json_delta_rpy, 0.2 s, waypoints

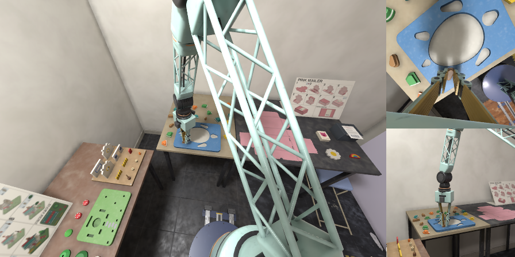R 614 349 804, 0 0 -100, -68 -74 0, 19. Base. Camera 57 221 1582, 65 9 -76, 14 -99 0

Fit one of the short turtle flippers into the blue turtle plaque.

{"arm": {"position": {"x": 0.0, "y": 0.0, "z": -1.0}, "rotation": {"roll": 0.0, "pitch": -0.1, "yaw": 0.0}, "grip": 0.19}}
